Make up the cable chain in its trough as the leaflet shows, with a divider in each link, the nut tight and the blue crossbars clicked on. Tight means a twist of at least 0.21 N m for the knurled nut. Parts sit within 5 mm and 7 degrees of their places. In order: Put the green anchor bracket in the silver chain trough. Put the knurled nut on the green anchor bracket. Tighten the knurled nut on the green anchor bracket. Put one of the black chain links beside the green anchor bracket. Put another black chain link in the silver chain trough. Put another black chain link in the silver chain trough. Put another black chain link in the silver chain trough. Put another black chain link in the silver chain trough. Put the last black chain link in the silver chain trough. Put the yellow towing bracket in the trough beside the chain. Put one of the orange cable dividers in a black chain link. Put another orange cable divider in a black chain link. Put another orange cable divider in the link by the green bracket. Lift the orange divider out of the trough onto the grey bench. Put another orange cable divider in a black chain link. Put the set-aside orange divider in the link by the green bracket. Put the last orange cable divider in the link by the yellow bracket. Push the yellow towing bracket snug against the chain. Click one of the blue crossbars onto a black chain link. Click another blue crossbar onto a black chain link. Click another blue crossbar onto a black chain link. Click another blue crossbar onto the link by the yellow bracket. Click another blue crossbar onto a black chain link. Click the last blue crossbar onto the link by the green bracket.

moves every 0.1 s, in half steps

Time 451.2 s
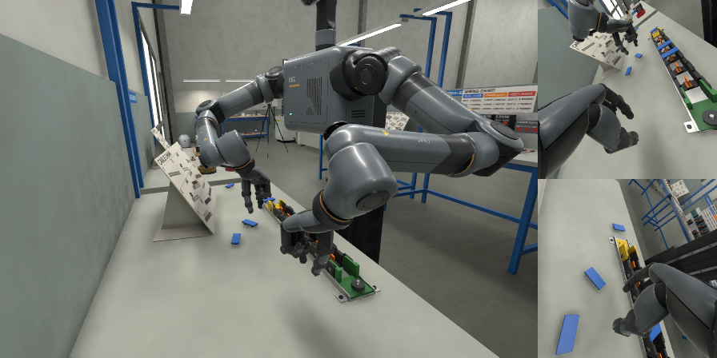C514 R486577453507598479557513581033t517512623i527580625m506544575r487541566e444505514 L517570363497600503562504422012t517474623i525434625m506456575r487460567e607522384

R458520577524562510500
R476532567533550506500
R487540548532534500500
R494538523518518498500
R498528508507506500500
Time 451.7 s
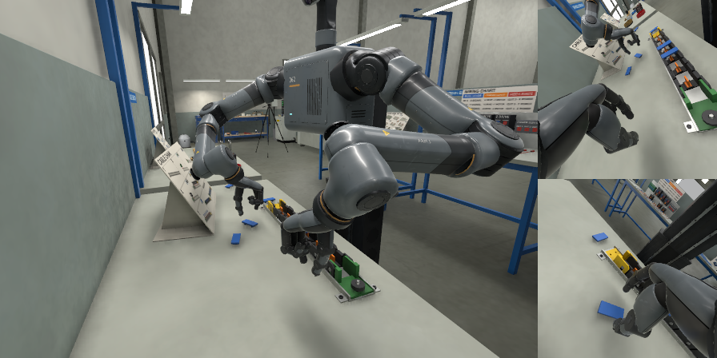C514 R480586468501600501581499558033t517512623i527580625m506544575r487541566e444507526 L517570363497600503562504422012t517474623i525434625m506456575r487460567e607522384

R502514503
hold
hold
hold
R498518497499500498500t500505500i499495500
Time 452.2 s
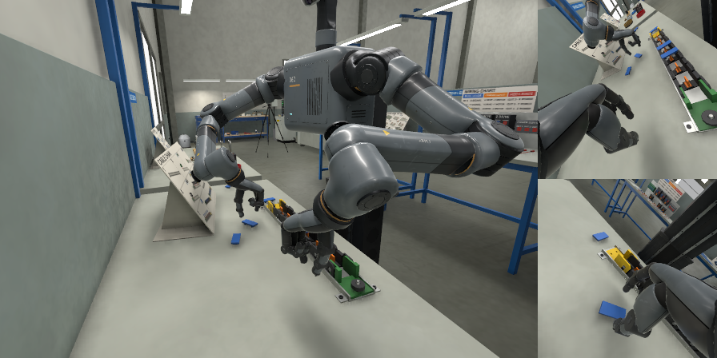C514 R481588468500600501581499558033t517513623i527580625m506544575r487541566e444508525 L517570363497600503562504422012t517474623i525434625m506456575r487460567e607522384

R498536497
R499540498t500505500
R500534500t500504500i500496500
R500522500t500503500i500496500
R500512500t500503500i500496500
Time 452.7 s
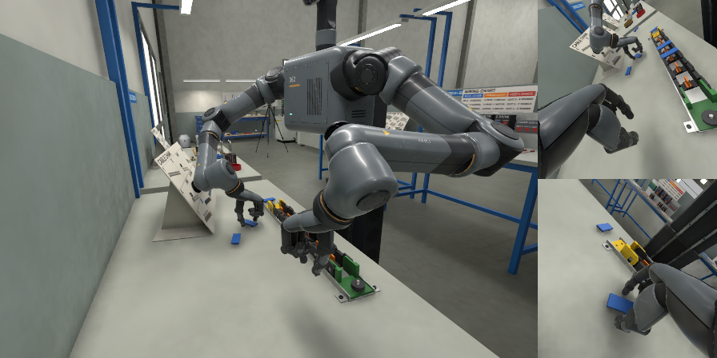C514 R480596467501600501581499558023t517519623i526573625m506544575r487541566e446512523 L517570363497600503562504422012t517474623i525434625m506456575r487460567e607522384

Rt500504500i500496500
Rt500504500i500496500
R500500500t500504500i500496500
Rt500504500i500496500
Rt500504500i500496500
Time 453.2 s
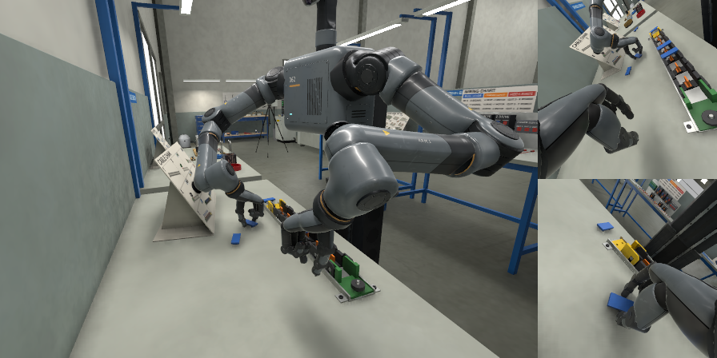C514 R480597467501600501581499558014t517525624i525566625m506544575r487541566e446512523 L517570363497600503562504422012t517474623i525434625m506456575r487460567e607522384

Rt500504500i500496500
Rt500504500i500496500
Rt500502499i500498499
Rt501509498i499492497m500500498r500500499
Rt502515496i499485495m500500497r500500497
